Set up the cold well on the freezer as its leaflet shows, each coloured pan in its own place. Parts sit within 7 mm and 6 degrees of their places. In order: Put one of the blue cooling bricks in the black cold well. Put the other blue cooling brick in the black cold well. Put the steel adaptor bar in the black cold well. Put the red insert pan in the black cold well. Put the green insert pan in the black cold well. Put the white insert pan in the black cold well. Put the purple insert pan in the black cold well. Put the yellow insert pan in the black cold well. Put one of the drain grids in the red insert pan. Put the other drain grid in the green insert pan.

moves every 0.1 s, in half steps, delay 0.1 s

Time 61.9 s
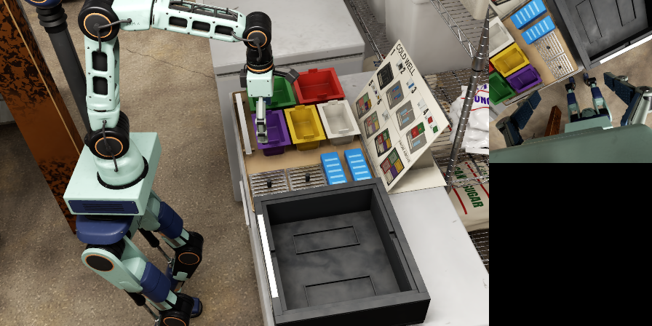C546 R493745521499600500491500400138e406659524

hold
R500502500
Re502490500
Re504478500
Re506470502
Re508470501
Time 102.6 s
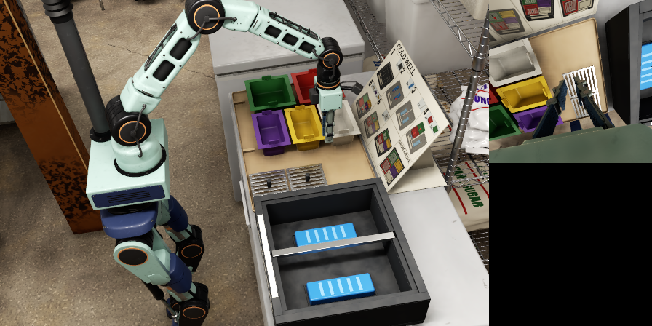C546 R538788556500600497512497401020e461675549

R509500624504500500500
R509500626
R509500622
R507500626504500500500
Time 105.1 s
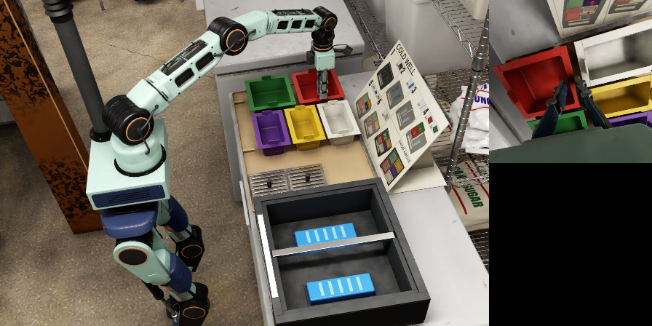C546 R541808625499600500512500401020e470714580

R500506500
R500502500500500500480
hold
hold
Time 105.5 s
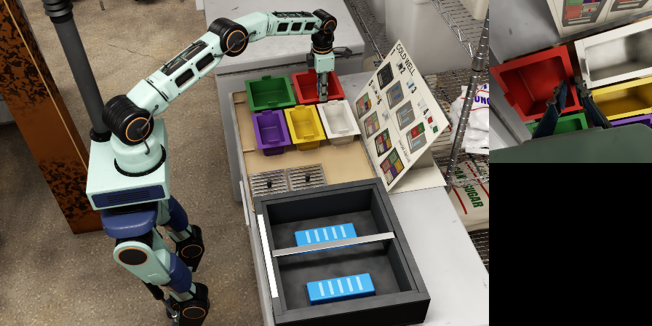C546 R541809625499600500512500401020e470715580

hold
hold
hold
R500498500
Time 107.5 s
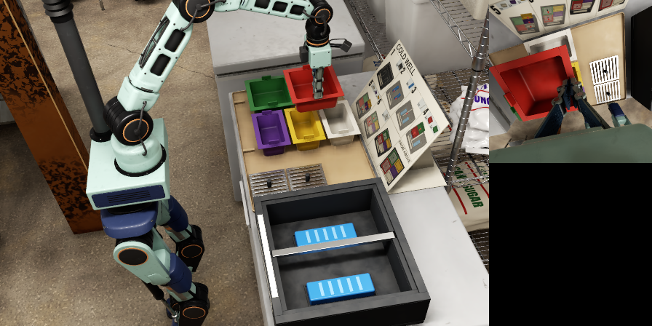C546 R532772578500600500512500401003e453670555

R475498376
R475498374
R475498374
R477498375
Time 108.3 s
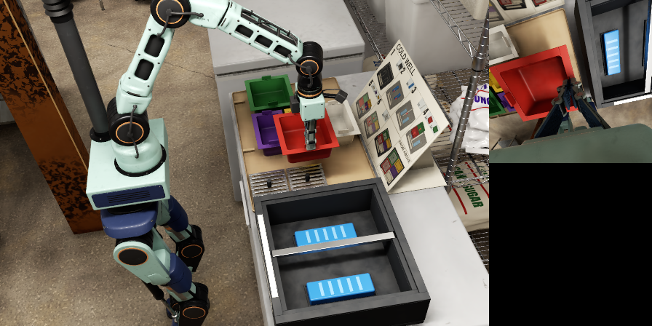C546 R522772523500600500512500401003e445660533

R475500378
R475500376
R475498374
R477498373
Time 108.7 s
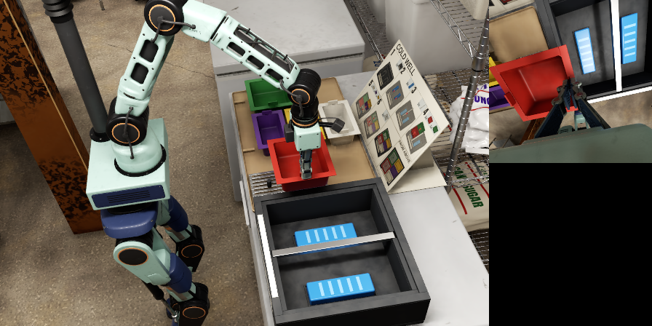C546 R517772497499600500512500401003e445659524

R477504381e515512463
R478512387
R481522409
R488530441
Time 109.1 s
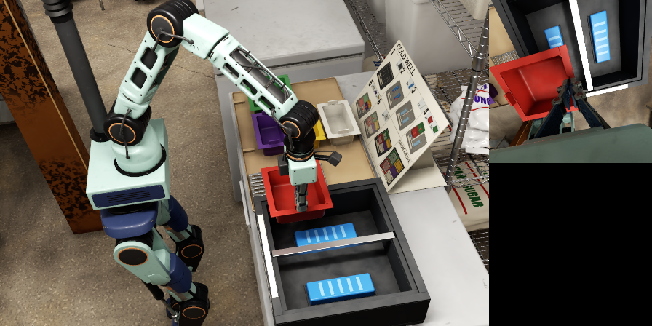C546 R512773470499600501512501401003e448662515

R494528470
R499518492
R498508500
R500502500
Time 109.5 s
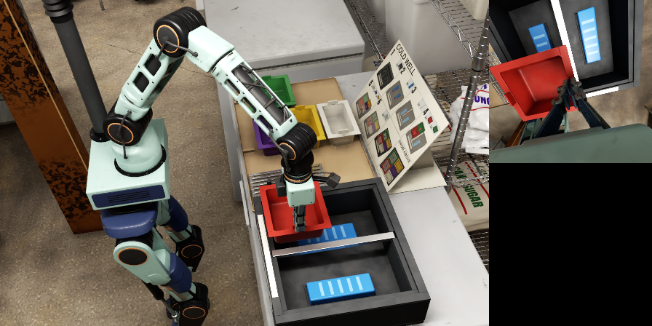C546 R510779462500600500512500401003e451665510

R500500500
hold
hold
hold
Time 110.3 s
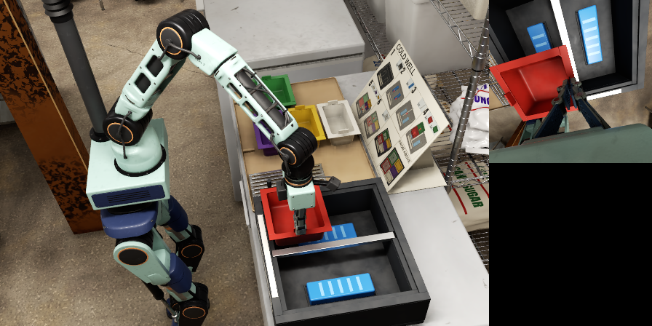C546 R511783462500600500512500401003e453666510

R504556502
R502546500502500500500
R500530500
R500518500
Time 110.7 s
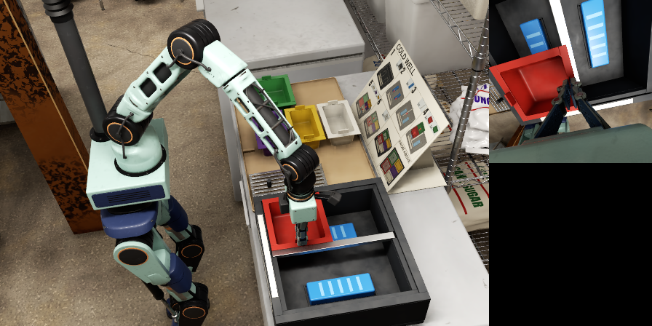C546 R511795462500600502512502401003e458670507

R500508502
hold
R500502500
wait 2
R500500500
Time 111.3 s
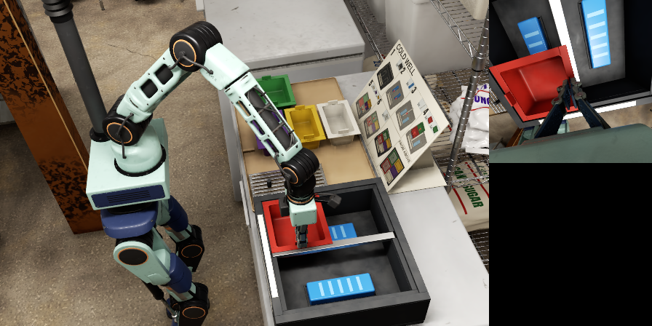C546 R511796462499600502512502401003e459672506

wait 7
R500500500500500500510
R500500500500500500509
hold
hold
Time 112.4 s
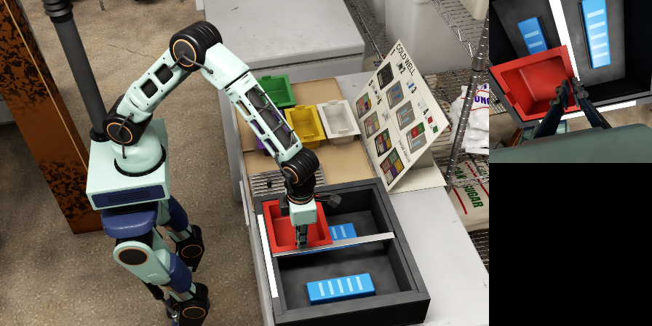C546 R511796462499600502512502401014e459672506

R500500498
R500490500
R500476500
R500454504
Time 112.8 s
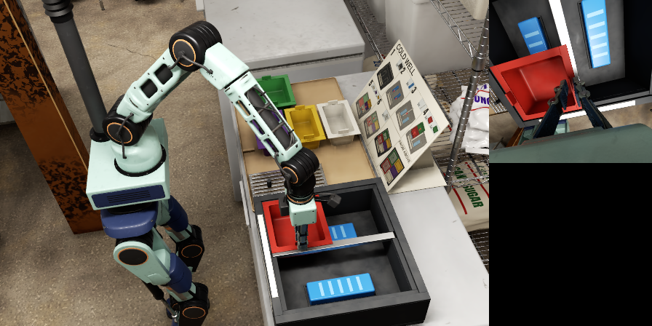C546 R511795462499600502512502401015e458671506

R499444512
R497458534
R496480560
R495494591
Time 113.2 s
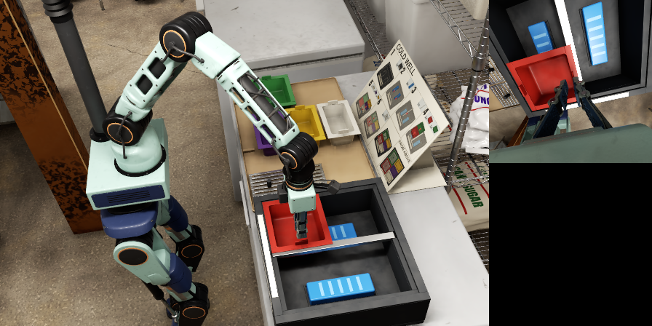C546 R511786464500600502512502401015e453666510

R492498611500500500505
R491500621
R491500625
R493500625
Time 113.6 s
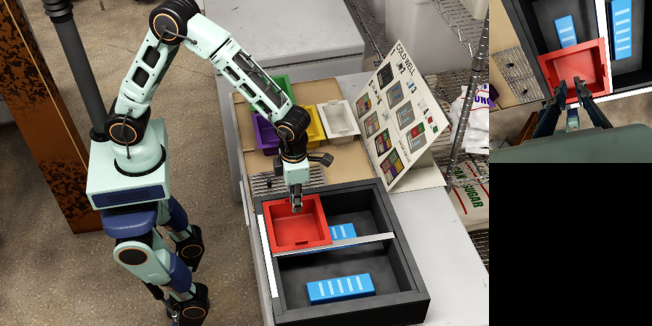C546 R509785488500600501512501401020e447661520

R491500625
R491500623
R491502623
R491500625500502500500
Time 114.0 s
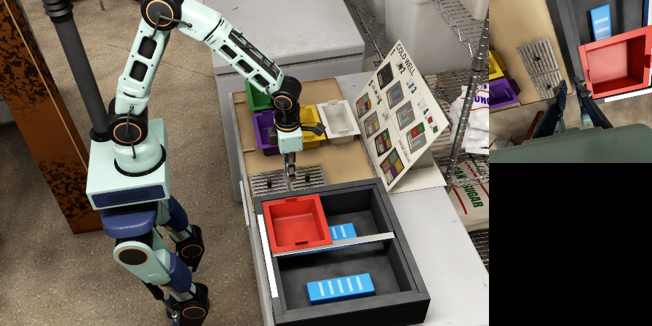C546 R507785515500600501512501401020e441657530

R491500625
R491500625
R493500625
R493500627e496506548
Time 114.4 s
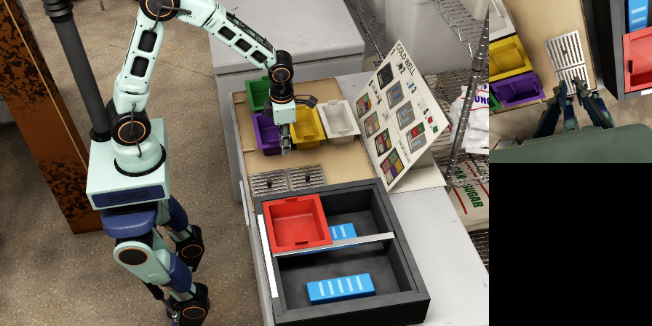C546 R505785542500600500511500401020e438657538

R491500625
R491500623
R491500625
R491500625
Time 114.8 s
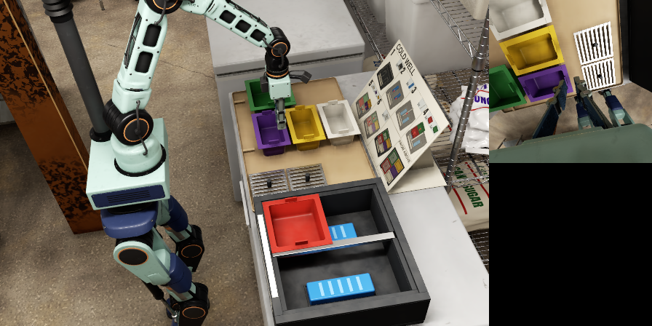C546 R503785570500600500511500401020e438659549

R491500625
R491500625
R491506621
R493518617
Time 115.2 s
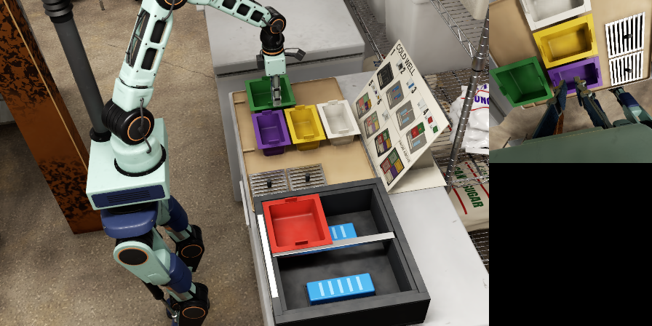C546 R501785597500600500511500401020e439664561

R494532603
R495544573
R497546538
R499534514502500498500
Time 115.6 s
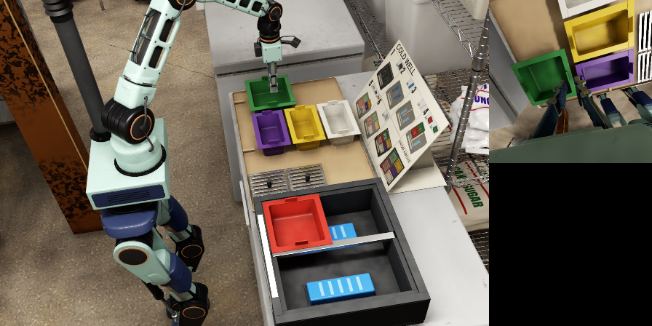C546 R499791619499600499511499401020e442672573

R502520504
R502508498
R500504498
hold
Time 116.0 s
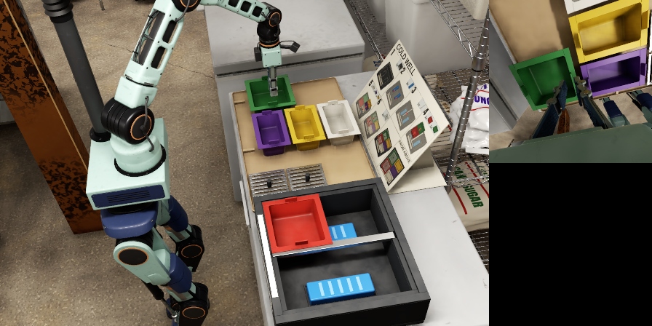C546 R499797621500600500511500401020e443675575

R500500500
hold
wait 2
R498508498
R498520498500498500500
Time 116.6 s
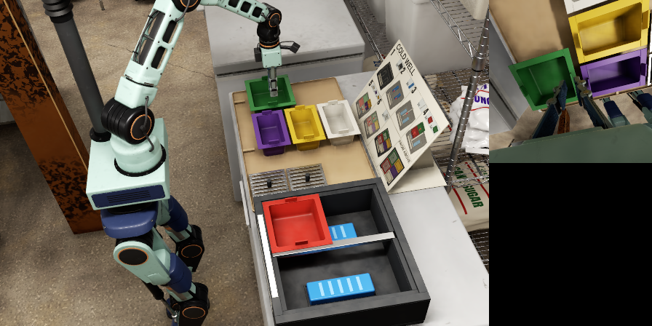C546 R499797621500600500511500401020e443675575

R496536496498498502500
R496546496
R498544498
R498534498
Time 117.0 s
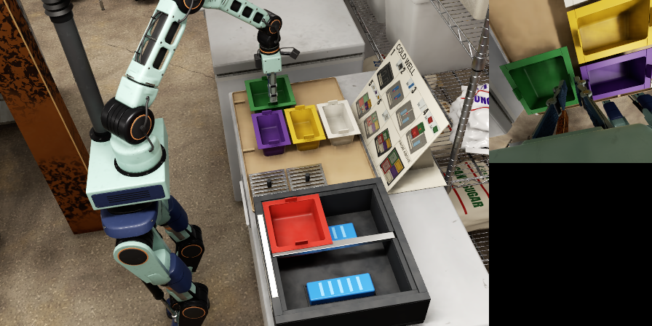C546 R498804620499600499512499401020e445678577

R498522498
R500512498
R500504500
R500502502500500500480
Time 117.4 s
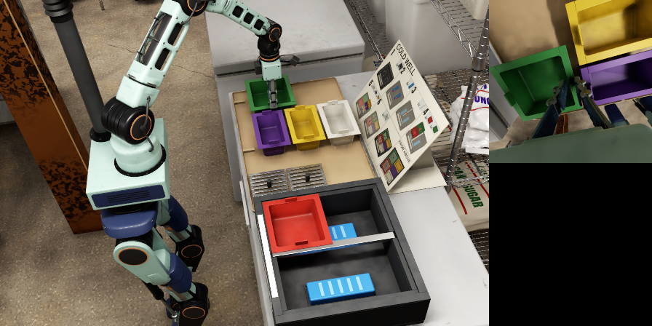C546 R498809620499600499512499401020e447680578

hold
R500500500
hold
hold
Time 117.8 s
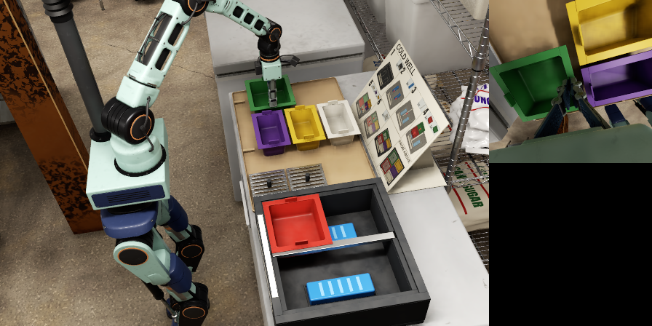C546 R498809620499600499512499401003e447681579

hold
R500498500
R500488500
R500472500
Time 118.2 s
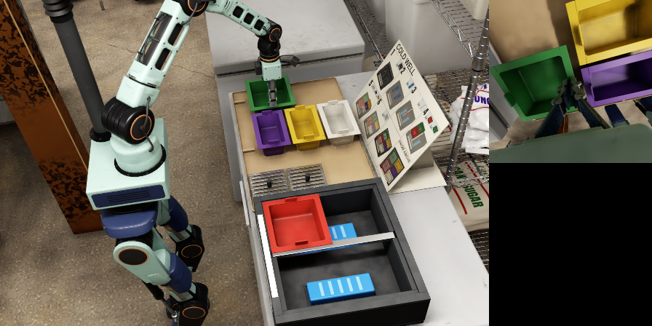C546 R498809620499600499512499401003e447680579

R500444500
R500420498
R502396498502500500500
R503388490
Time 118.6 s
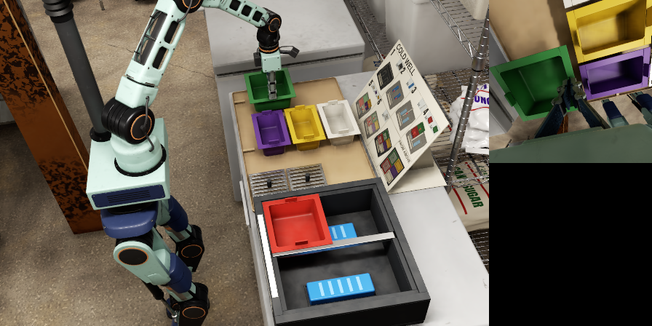C546 R498801620500600499512499401003e444675575

R512392467
R520408442
R528440416e486468453
R536468395
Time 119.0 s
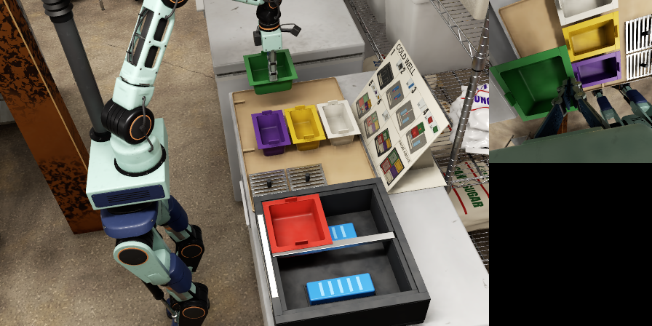C546 R500775613500600500512500401003e438665565

R539486383
R541494379
R539498383
R541500383
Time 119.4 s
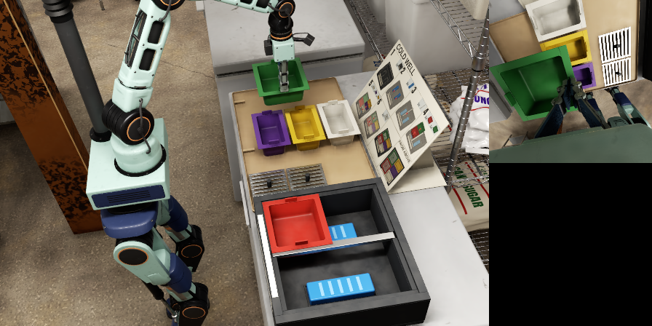C546 R509771589499600500512500401003e438661555

R539500381
R539500381
R539500381
R539500383
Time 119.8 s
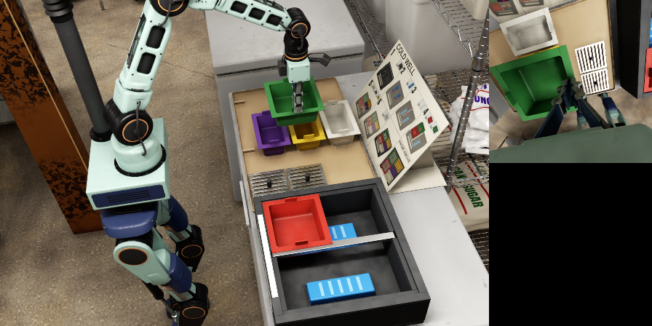C546 R518771563499600500512500401003e442660546

R539498383
R541498381
R539498381
R539498383
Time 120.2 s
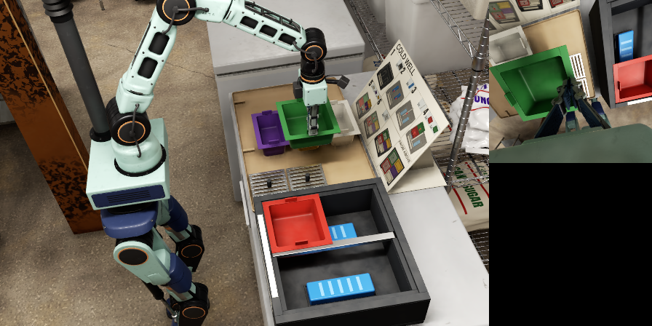C546 R527771537499600500512500401003e448662538

R539498383
R539500383
R539500379e541532461
R539500383498500498500
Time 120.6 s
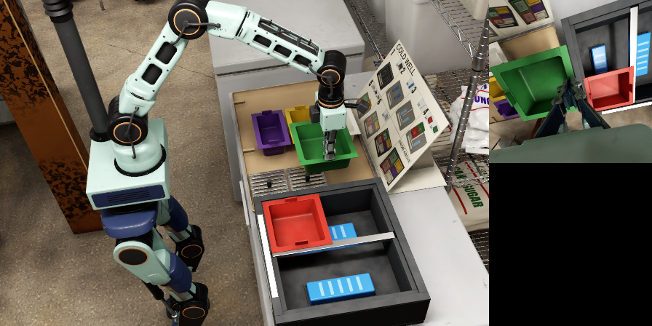C546 R535771512499600500512501401003e457667529

R540498385
R539500383
R538506387
R536512395
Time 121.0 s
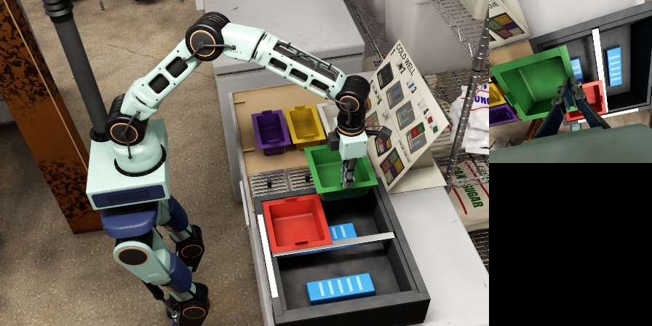C546 R543771489499600500512500401003e467676518

R528522418
R518530443
R510526475
R504516494
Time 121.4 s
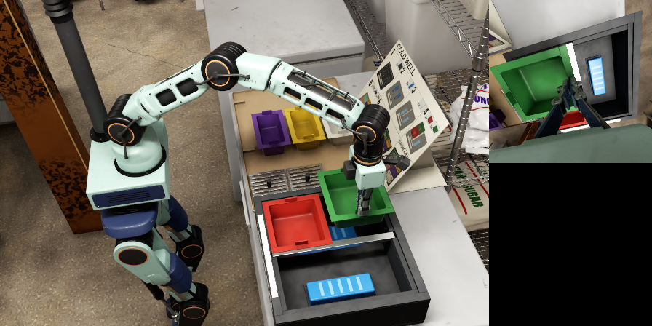C546 R551776467499600500512500401003e474688507

R500508502
hold
hold
hold
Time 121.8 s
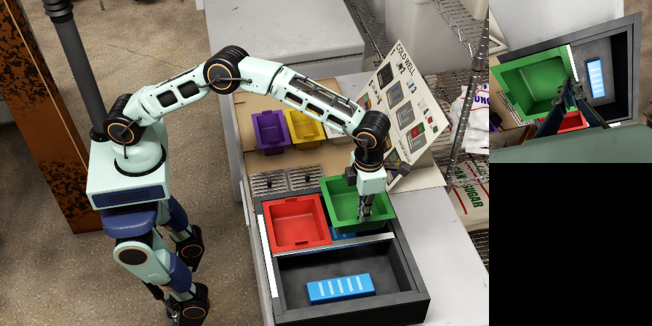C546 R551779466500600499512499401003e475689507

R500500500
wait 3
R500510502502500500500
R502526502504500502500
R504548504504500502500
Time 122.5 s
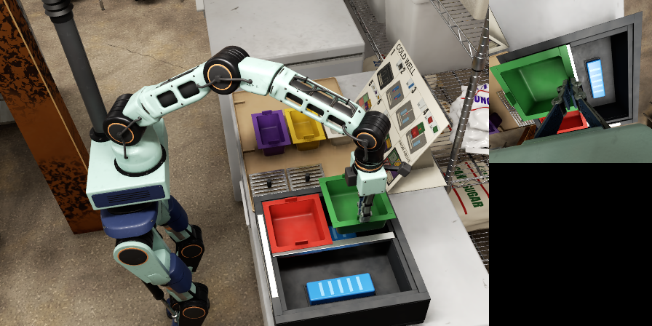C546 R551779466500600499512499401003e475690506

R504560504504500500500
R502558502
R500546500502500500500
R500532500
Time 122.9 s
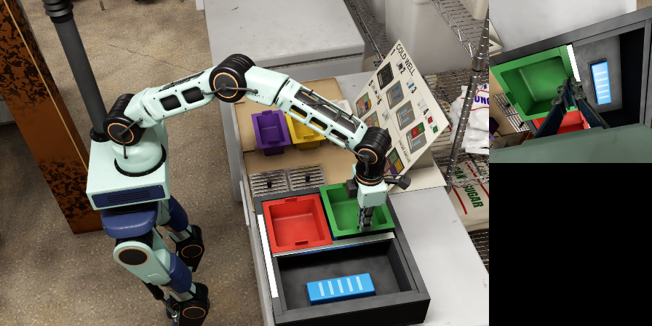C546 R552791467499600502512502401003e478695505

R500518500
R498508500
R498504500
R500500500
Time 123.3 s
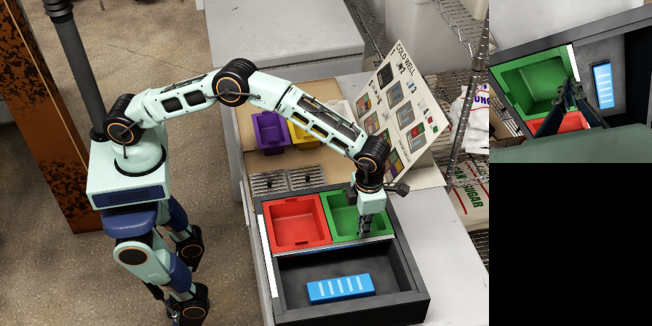C546 R552796467499600502512502401003e479697504

hold
hold
R500500500500500500510
R500500500500500500509
hold
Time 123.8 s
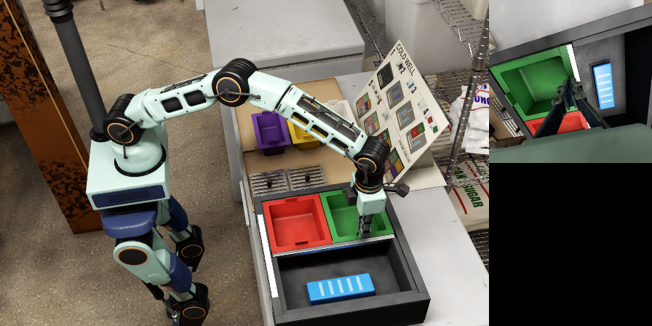C546 R552797467499600502512502401006e479697504

hold
R500494500
R500482500
R498464502
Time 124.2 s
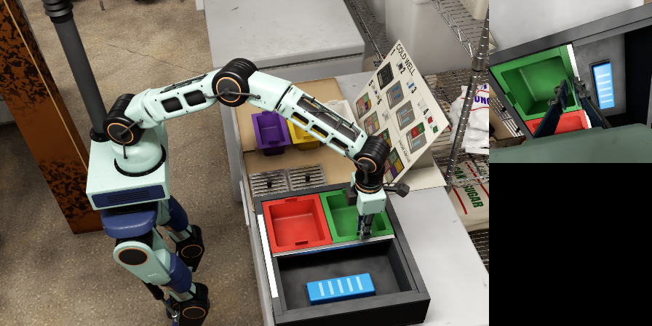C546 R552796467499600502512502401015e479697504

R498448506
R500450522
R500468548
R500488580
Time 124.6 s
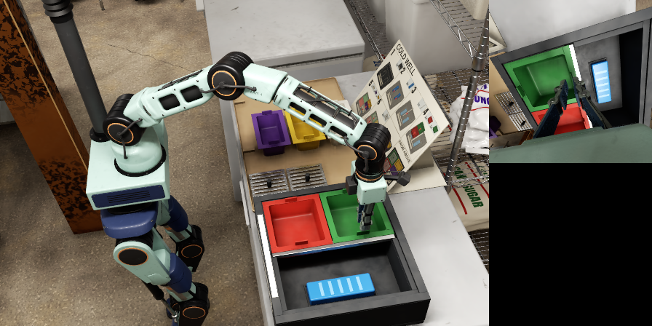C546 R552787469500600502512502401015e476692506

R500496606
R499500620500500500505
R499500626e489474571
R499500626
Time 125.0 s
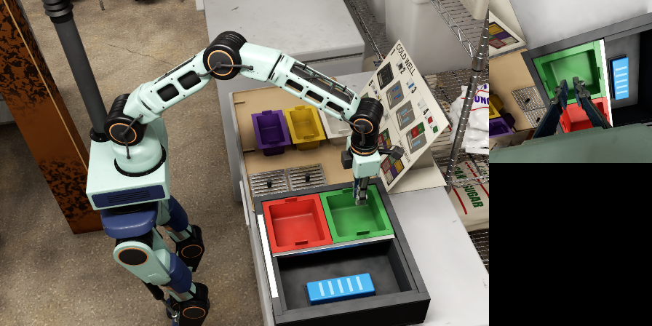C546 R551785490500600502512502401016e474685518

R501500628
R501500628
R499500626
R499500626
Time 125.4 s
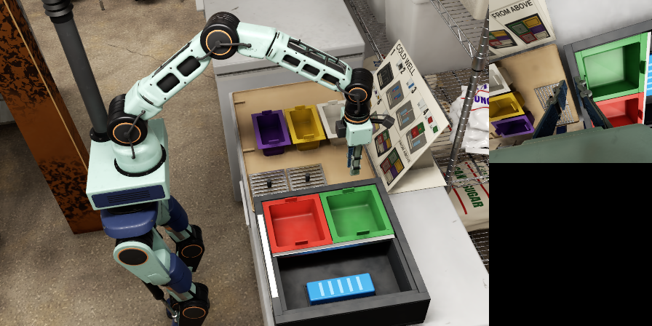C546 R551785518500600501512502401020e471681532

R499500628
R499500626500500500500
R499500624
R499500628
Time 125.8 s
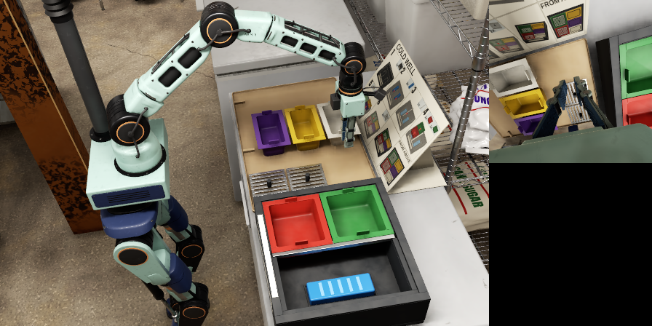C546 R551785542499600501512501401020e469682544

R499500628
R499500628
R499500626
R501500626500502500500
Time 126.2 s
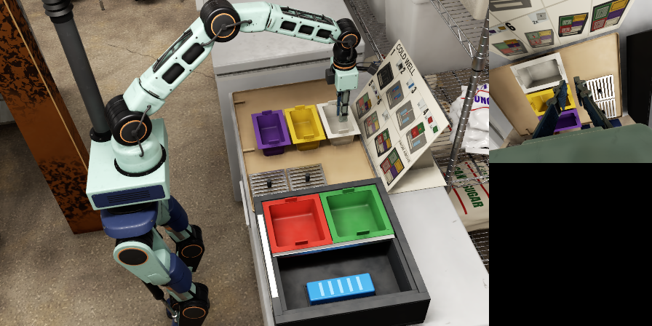C546 R551785574499600501512501401020e469686556

R501502628
R499512622
R499524618
R499538594
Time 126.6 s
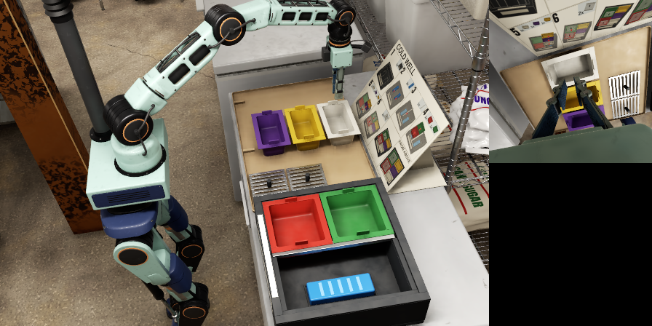C546 R550786601499600500511500401020e471699568

R500548560
R502544530502500498500
R503530510
R502516502
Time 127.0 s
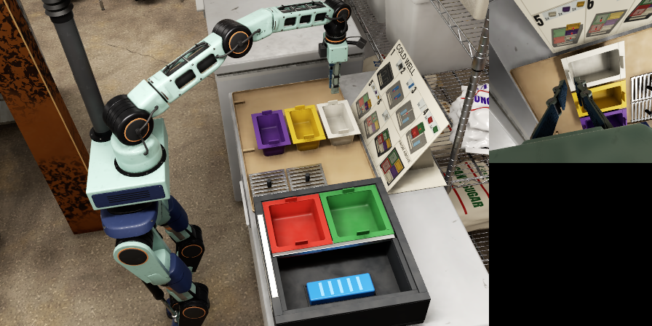C546 R550794615499600500511500401020e473713574

hold
R502502500
hold
hold
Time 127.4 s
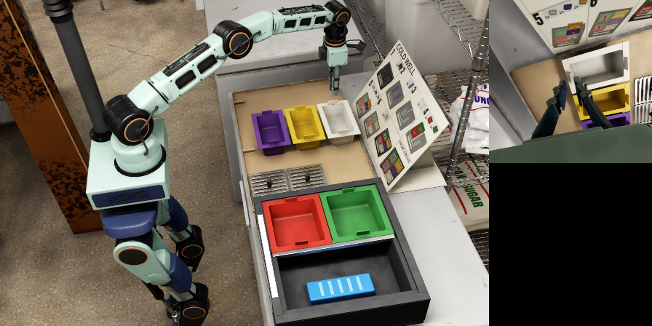C546 R550797616500600500511501401020e474714575

hold
R498508498
R498520498500498500500
R496534498
R496546498498498500500
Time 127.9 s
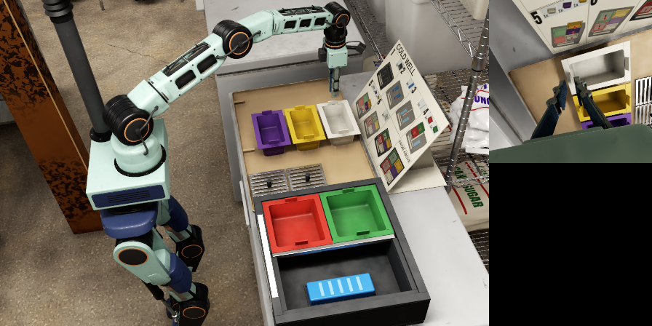C546 R550799616500600501512501401020e473714575

R498544498
R500536500
R500520500
R500510500
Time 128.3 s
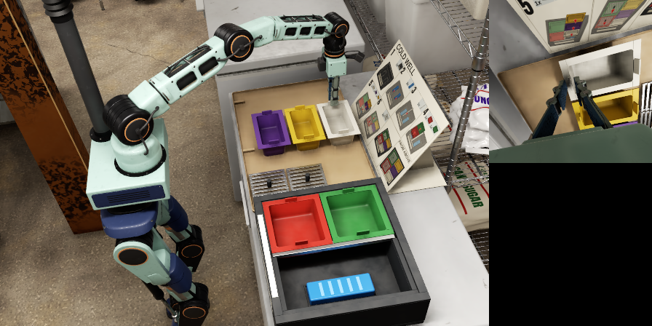C546 R549808615500600500512500401020e474717575

R500504500
R500502500500500500480
hold
hold
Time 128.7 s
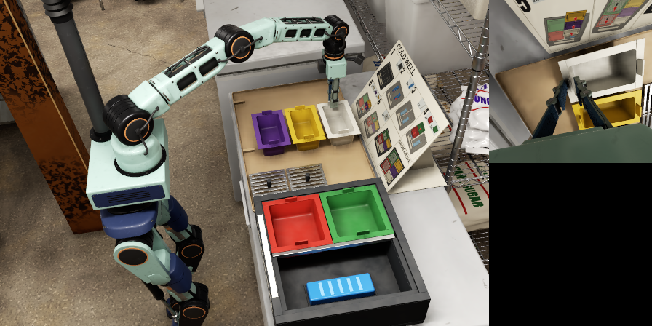C546 R549809615500600500512500401020e474718576

hold
hold
hold
R500498500
